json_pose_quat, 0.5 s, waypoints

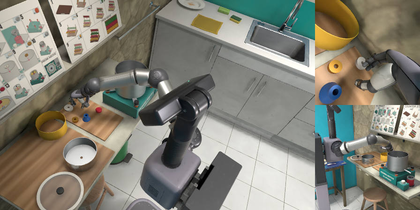R 631 -78 77, 0 0 -100, 95 32 0, 31, tips 12 17 104, 19 61 105, 6 61 106, -8 34 55. Base. Camera -54 402 1020, 30 -61 -74, -79 -59 16
{"arm": {"position": [0.631, -0.078, 0.077], "rotation": [0.001, 0.584, 0.811, 0.000], "gripper": 0.031, "thumb": [0.012, 0.017, 0.104], "index": [0.019, 0.061, 0.105], "middle": [0.006, 0.061, 0.106], "ring": [-0.008, 0.034, 0.055]}, "base": [0.000, 0.000, 0.000]}

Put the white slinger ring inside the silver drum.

{"arm": {"position": [0.632, -0.082, 0.076], "rotation": [0.000, 0.584, 0.811, 0.001], "middle": [0.006, 0.062, 0.106]}, "base": [-0.003, 0.014, -0.009]}
